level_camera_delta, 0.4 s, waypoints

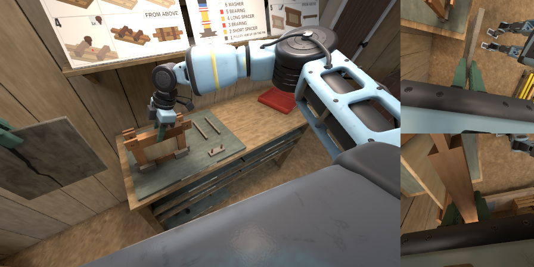R -149 373 365, -30 94 -16, 49 1 -87, 28. L -331 187 178, 21 97 12, 49 0 -87, 8. Base. Head -20 45. Camera 660, 0 71 71, 100 0 0

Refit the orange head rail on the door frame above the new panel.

R472474548500500500472 L500500500500500500492 B500500500 E501500
